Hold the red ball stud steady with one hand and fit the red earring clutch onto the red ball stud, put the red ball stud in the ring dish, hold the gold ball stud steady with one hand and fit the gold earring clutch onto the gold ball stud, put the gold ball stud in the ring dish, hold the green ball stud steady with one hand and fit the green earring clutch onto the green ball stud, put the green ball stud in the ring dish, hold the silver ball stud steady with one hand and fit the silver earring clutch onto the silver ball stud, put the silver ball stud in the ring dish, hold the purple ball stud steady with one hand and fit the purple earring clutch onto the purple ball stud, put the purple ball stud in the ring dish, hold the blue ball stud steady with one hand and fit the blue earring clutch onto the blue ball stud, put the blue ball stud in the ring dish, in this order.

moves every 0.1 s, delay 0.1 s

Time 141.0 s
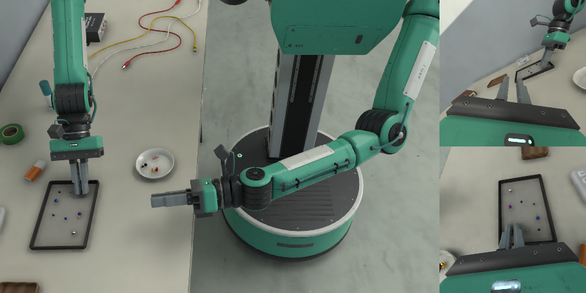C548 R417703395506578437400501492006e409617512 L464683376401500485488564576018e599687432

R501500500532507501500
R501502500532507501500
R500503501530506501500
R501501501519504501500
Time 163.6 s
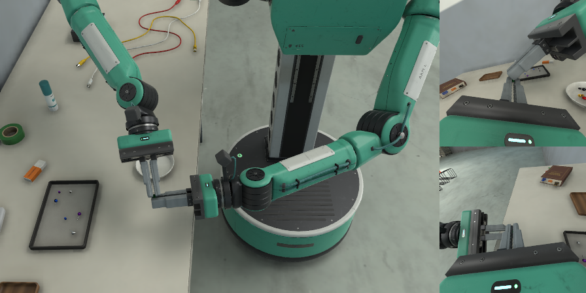C548 R465678376519548414403496476004e408625498 L464684376401500485486543589006e599687432

hold
hold
R501498501
R501497501
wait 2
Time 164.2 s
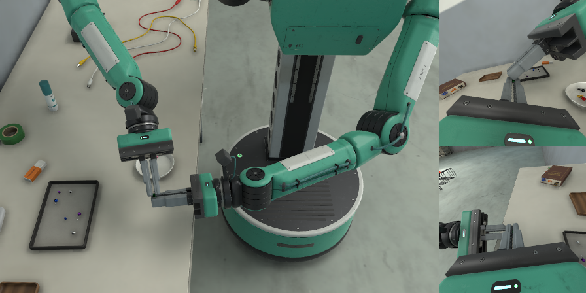C548 R464678376519548414403496476004e408625499 L464684376401500485486543589006e599687432

hold
L501500501500500500515
L501500501500500500512
hold
hold
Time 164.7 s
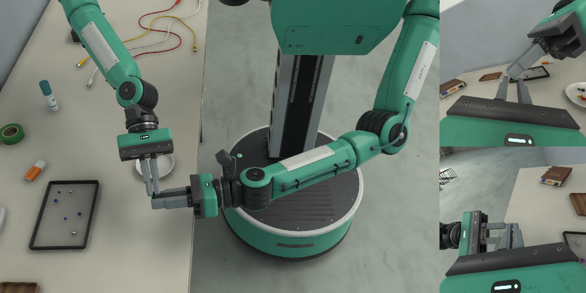C548 R465677376519548414403496476004e408625499 L464684376401500485486543589021e599687432

R498497501
R493493500
R490492505
R490495515
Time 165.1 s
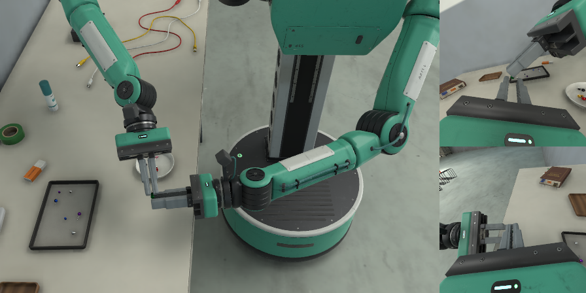C548 R463676376519548414403496476004e408624500 L464684376401500485486543589018e599687432

R494502529501500500500
R500511543504500500500
R505517552505499500500e504489535
R508520554506499500500e505492537
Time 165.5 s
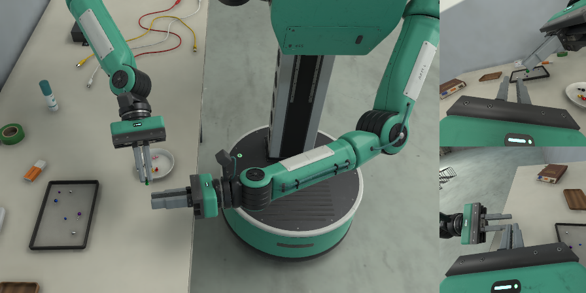C548 R460678387519550416403497476004e408620510 L464684376401500485486543589018e599687432

R508524551506499500500e506499534
R507532546506499500500e506509530
R505532533504499500500e504515521
R503528516e502519508 L501499501e497500501
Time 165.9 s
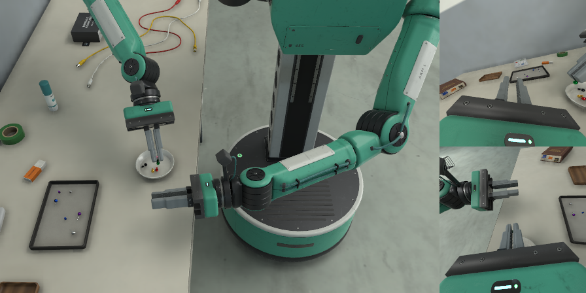C548 R463689408520557420403499475004e411619525 L464684376401500485486543589018e599687432

R502519505e500515500 Le500498498
R501509501501500500500e500506498
Re499500499
hold
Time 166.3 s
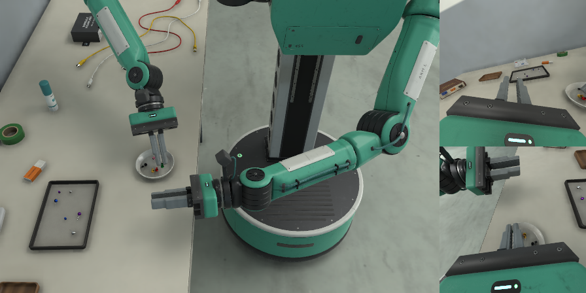C548 R463697412520558421403500475004e411625528 L464684376401500485486543589018e599687431

hold
hold
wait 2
R501502501
R501505501
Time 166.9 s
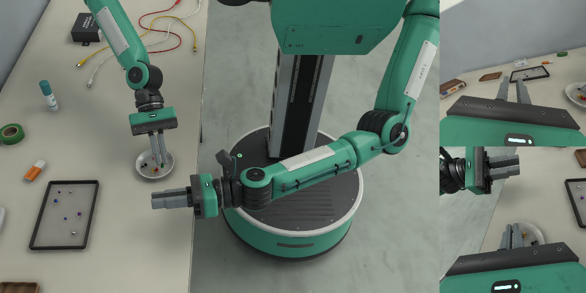C548 R463697412520558421403500475004e411625528 L464684376401500485486543589018e599687431

R500506501
R500505501
R501504501
R501502501
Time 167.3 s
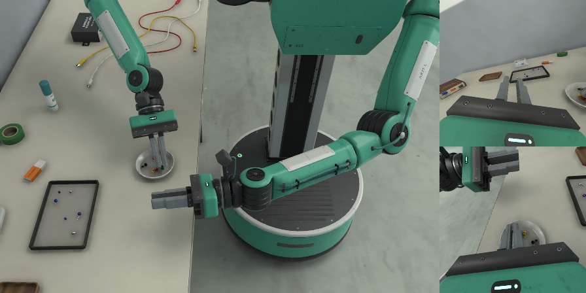C548 R463700412520558421403500475004e412628528 L464684376401500485486543589018e599687431

hold
hold
hold
R501499501500500500514
R501499501500500500511
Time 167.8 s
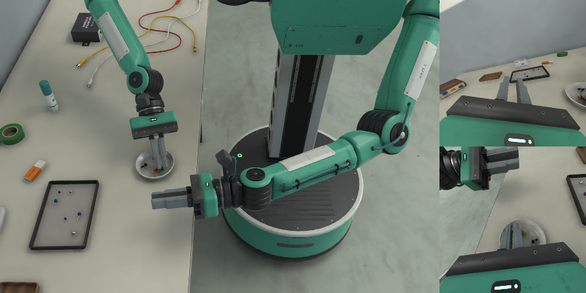C548 R463701412520558421403500475004e412629529 L464684376401500485486543589018e599687431

hold
hold
R501496502
R500491503
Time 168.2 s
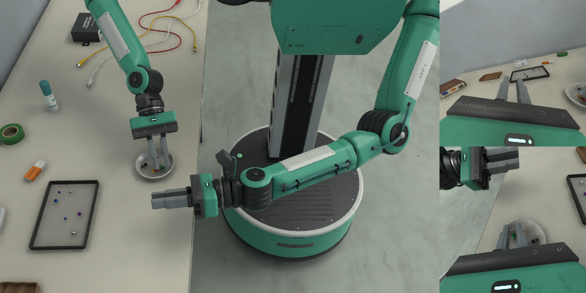C548 R463701412520558421403500475015e412629529 L464684376401500485486543589018e599687431

R496485500 L501498501495500499500
R490481492500500500497 L501497500487500498500e499497498
R485482484500498500500 L501497500485499498500
R481488479501496501500e496484483 L501499499488499498500
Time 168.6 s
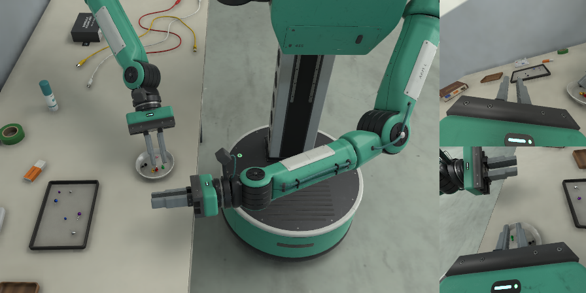C548 R461696412521559422403500475013e412625529 L464683376401500485487551585018e599686431

R480492478501495501500e496485480 L501499501491500498500
R480494479501494501500e496485478 L501498501492500499500
R483496483501494501500e497485478
R485497485501495501500e497485481
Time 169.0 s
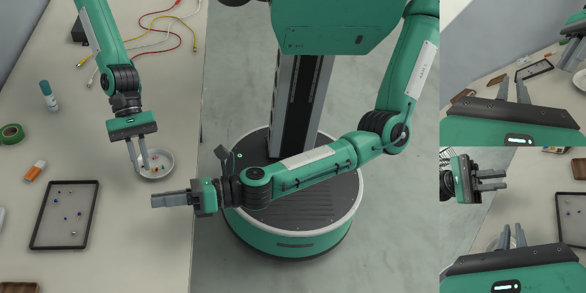C548 R451692401527561425406500466012e410616519 L464683376401500484488564576018e599687431

R486499487501496501500e498491482
R487499487501495501500e498501486
R488498486501494501500
R484498482502492502500
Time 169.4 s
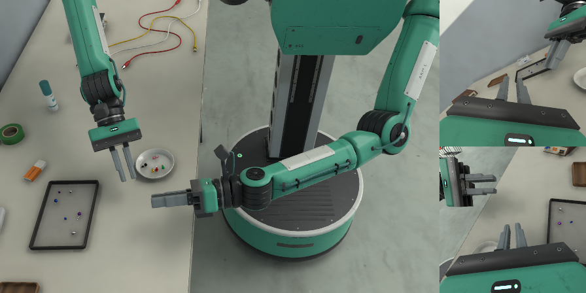C548 R446692396531562428408499460012e409614515 L464683376401500484488564576018e599687431

R474500473503488503500
R466500464504485503500
R464501461504484502500
R464504461504485502500
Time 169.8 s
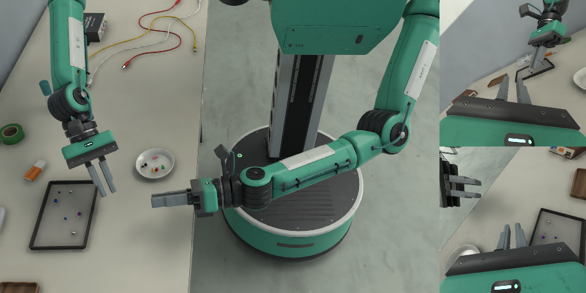C548 R435692385540566437416499445012e408622505 L464683376401500484488564576018e599687431

R465509463503488502500
R471514470502492502500
R484519484
R495517496
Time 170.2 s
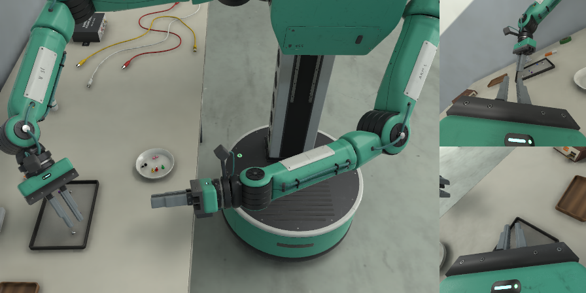C548 R421696369550569448428501431012e410631485 L464684376401500484488564576018e599687431

R499509502 L501498502
hold
hold
hold
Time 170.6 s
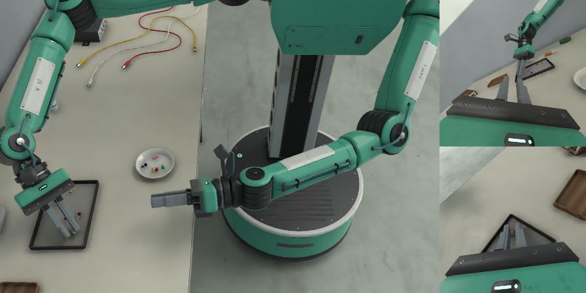C548 R419700368550569448428500431012e410633482 L464683376401500484488564576018e599687431

R501499500
hold
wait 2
R501499502
R502500503
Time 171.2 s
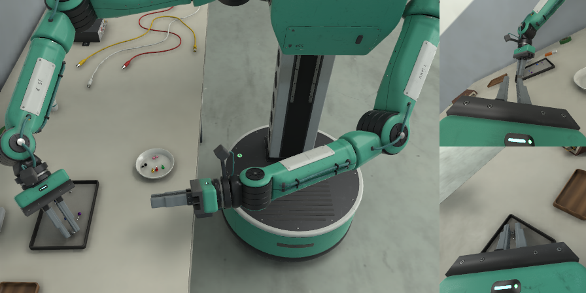C548 R419701367550570448428500431012e410633482 L464683376401500484488564576018e599687431

R503502504
R503502503
R502502501
R501501501
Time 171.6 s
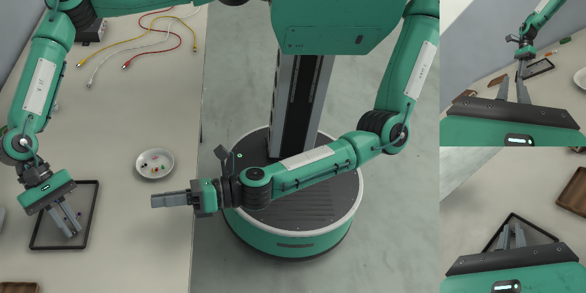C548 R420702368550570448428500431012e410633482 L464683376401500484488564576018e599687431

R501501501
R501501501
R501502501
R501498501
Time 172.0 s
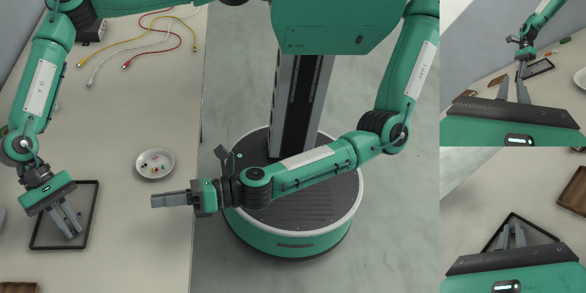C548 R420703368550569448428500431012e410633482 L464683376401500484488564576018e599687431

hold
hold
hold
hold
hold
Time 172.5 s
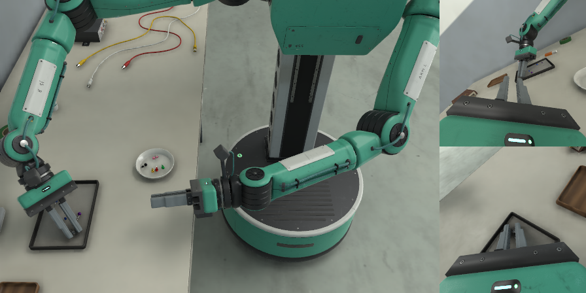C548 R420703368550570448428500431012e410633482 L464683376401500484488564576018e599687431

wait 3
R501498501
hold
hold
R501498501499500500488
hold
R501499501
hold
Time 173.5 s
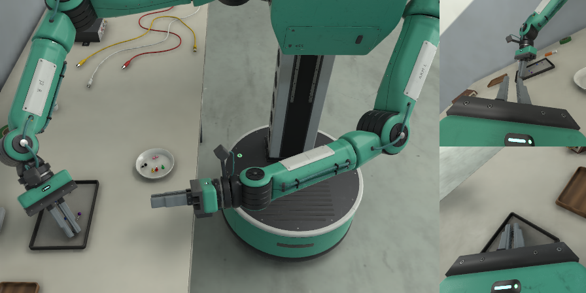C548 R420702368550569448428500431006e410633483 L464683376401500484488564576018e599687431

R502498501505503503500
R502497501513507508500
R501496499518511512500
R501497499519513513500
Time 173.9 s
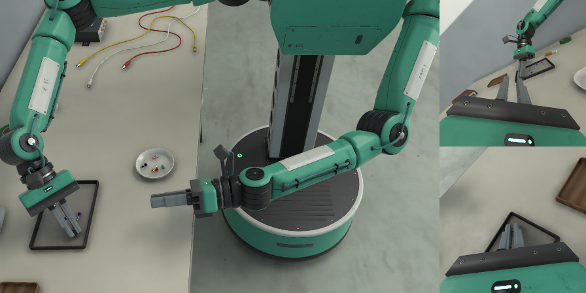C548 R420702368541578454423502436006e410632482 L464683376401500484488564576018e599687431

R500498499519513513500
R500500500520513513500
R499501500520513514500
R500502500520513514500
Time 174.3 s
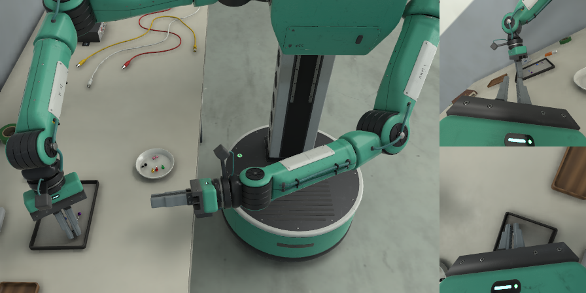C548 R420703368518595473412503453006e412630474 L464683376401500484488564576018e599687431

R500501501516510511500
hold
R500499502502501501500
hold
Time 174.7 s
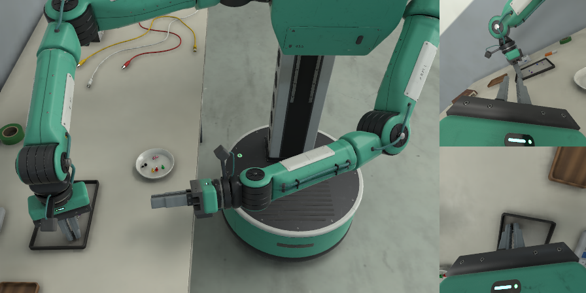C548 R419704368503599490407499463006e415630464 L464684376401500484488564576018e599687431

hold
hold
hold
hold
R501498501500500500514
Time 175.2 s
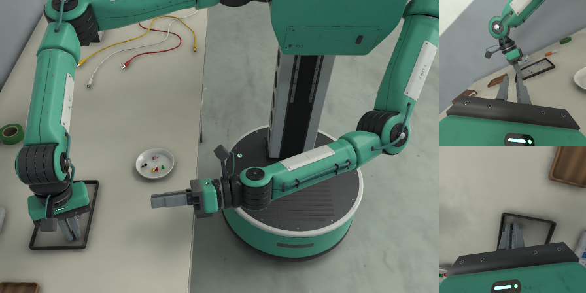C548 R419704368504599490407500463006e416630464 L464683376401500484488564576018e599687431

R501498501500500500507
R501498500498500500500
R501497501490500496500
R501495503481499492500
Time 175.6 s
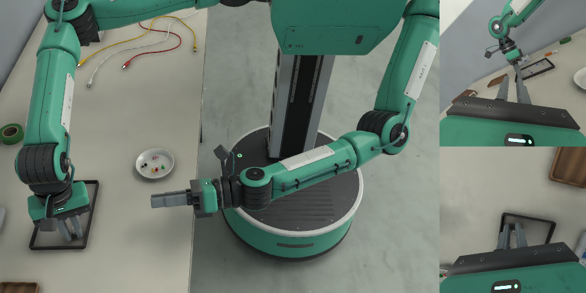C548 R419704368504599489407500463013e415630465 L464684376401500484488564576018e599687431

R499494505477499490500
R500494505476499490500
R500496504476498489500
R500497505476498489500
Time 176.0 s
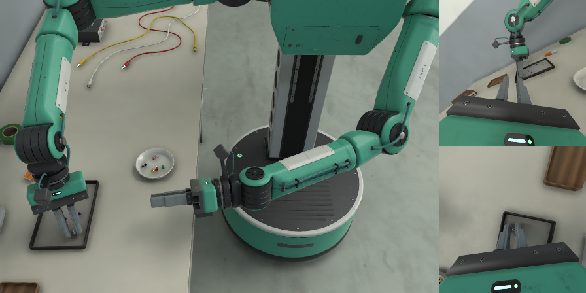C548 R419702369516590460407500462013e410630480 L464683376401500484488564576018e599687431

R499498505476499490500
R499499506478500491500
R498499504485500494500
R498499502493500498500
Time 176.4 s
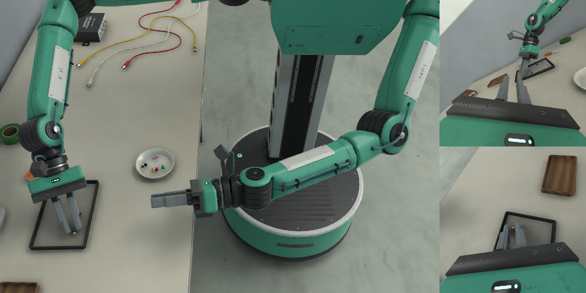C548 R419702371530567432408500460013e408628493 L464683376401500484488564576018e599687431

hold
hold
hold
R501498502500500500487
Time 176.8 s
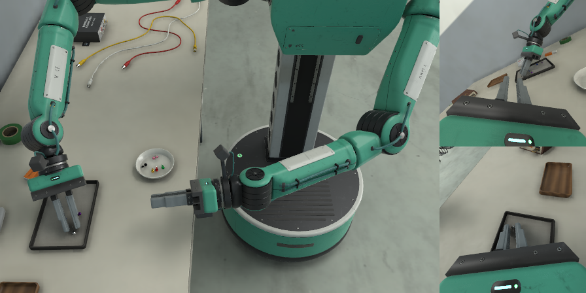C548 R418702370531564430408499460013e408628493 L464683376401500484488564576018e599687431

R502496501
R503485501
R506473502500501500500
R518465505502504500500
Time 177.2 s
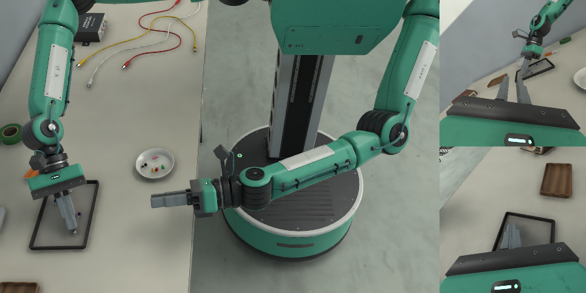C548 R419700371531564430408500460000e408628494 L464684376401500484488564576018e599687431

R533465508505506501500
R542468510507509502500
R545473511507511502500
R546475511507512501500
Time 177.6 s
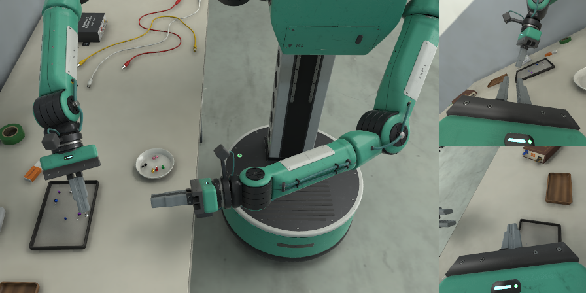C548 R430686374524569432405500468000e408624500 L464683376401500484488564576018e599687431

R547478512507511501500
R549482511505508501500
R549486509503505501500
R541492506
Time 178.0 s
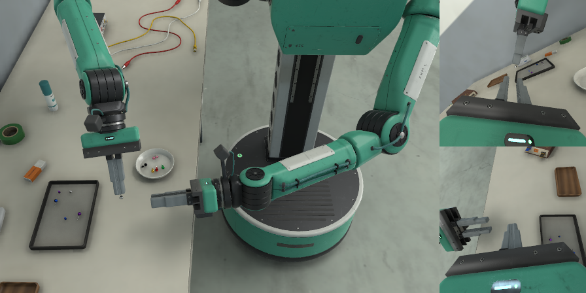C548 R452677379511576436401500484000e408625496 L464683376401500484488564576018e599687431

R531499504
R519502501
R510503499
R504503498
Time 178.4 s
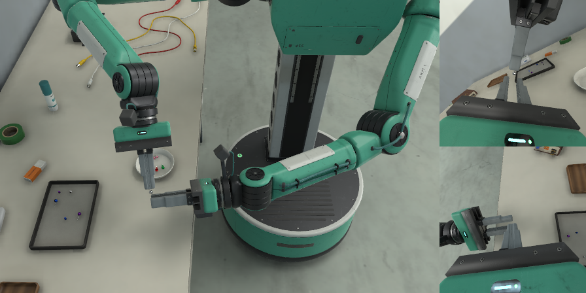C548 R463676380510577436401500485000e408626492 L464683376401500484488564576018e599687431

R502503498
hold
hold
hold
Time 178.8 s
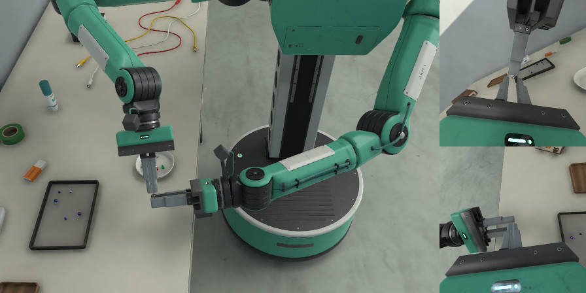C548 R464678379510577437401500485000e409627491 L464683376401500484488564576018e599687431

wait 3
R501499501
hold
hold
R502500500
R502501499
hold
R501500500
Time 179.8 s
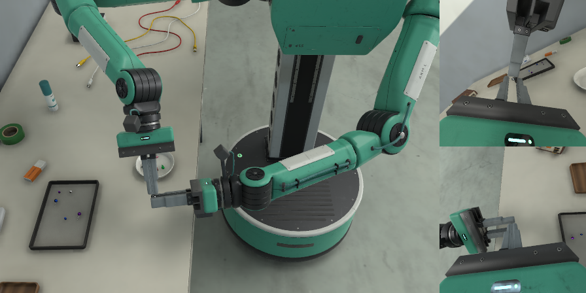C548 R464679378510577437401500484000e409627490 L464683376401500484488564576018e599687431

hold
hold
L501498501500500500482
hold
hold
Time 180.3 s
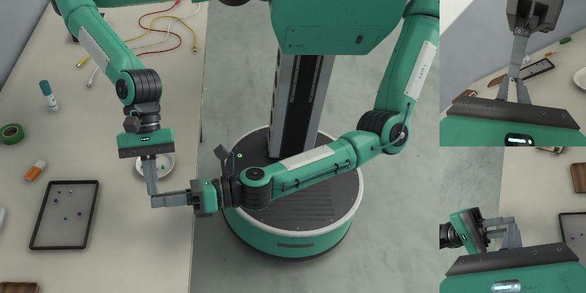C548 R464679378510577437401500485000e409627490 L464683376401500484488564576014e599687431

hold
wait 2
R501499501500500500514
R501499501500500500513
hold
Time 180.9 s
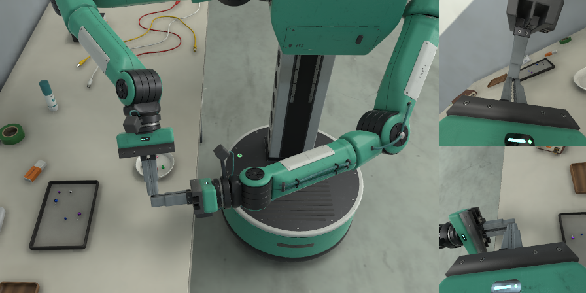C548 R464679378510577437401500485009e409627490 L464683376401500484488564576006e599687431

hold
R501496503
R500490507
R493488508
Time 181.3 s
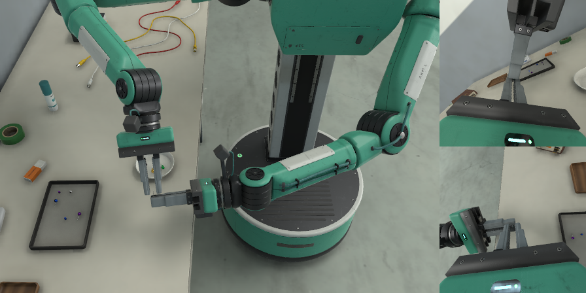C548 R464678379510577437401500484013e409627490 L464683376401500484488564576006e599687431

R481491506
R469498506500501500500 L501499502504500501500
R459505510 L501500502511500502500
R454510513500502500500 L501499502519500503500
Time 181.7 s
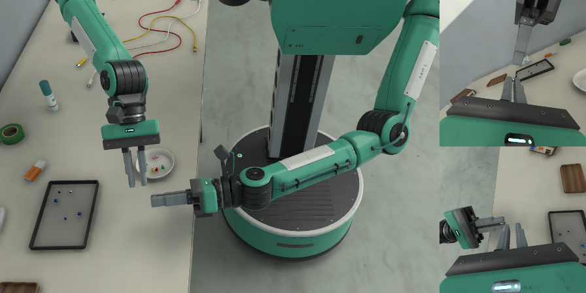C548 R454676381510577437401500485013e408624497 L464684376401500484487560579006e599687431

R453513515500504500500 L501499503526500504500
R454515515500506500500e500494523 L501499503530501504500
R454516515500507501500 L502499502530501505500
R455516514500507501500 L501499502526500504500
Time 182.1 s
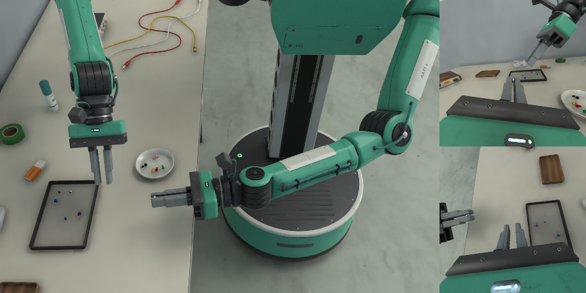C548 R434682387506577436400501491013e408620508 L464684376401500485485525596006e600686430

R456519515500506500500 L501499503519500503500
R459522514500506500500 L501499502511500502500
R463528514500505501500 L501500501505500501500
R474528510500503501500 L501499501
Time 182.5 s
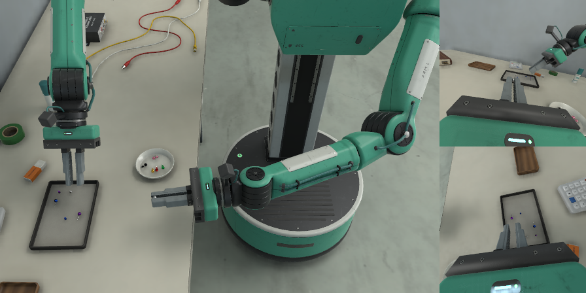C548 R415691393500577436400501500013e409618514 L464684377401500484484500599006e601685429

R488524505
R498516502
R501506501
hold
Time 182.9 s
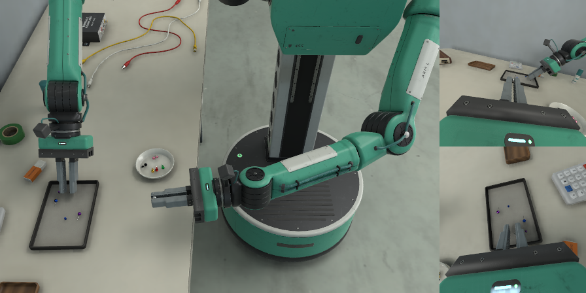C548 R410701394499577436400500502013e409618513 L464684377401500485485500599006e601685429

hold
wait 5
R502499500
hold
hold
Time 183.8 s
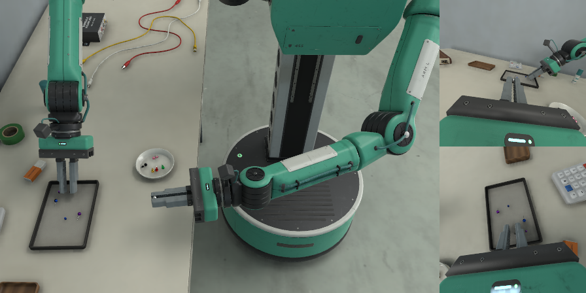C548 R410701394499577436400500502013e409618512 L464684377401500484484500599006e601685429

R501498501
hold
R499500503
R498501505
R499502504
R501503502
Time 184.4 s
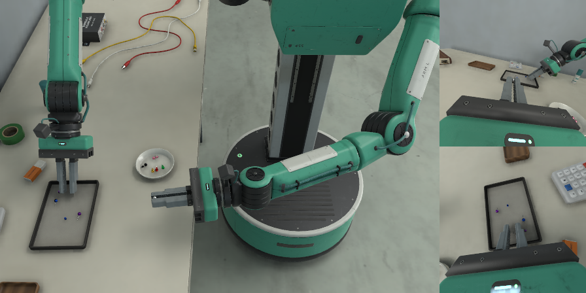C548 R410701395499577436400500502013e409618513 L464684377401500485485500599006e601685429

R502503501
R501502501
hold
hold
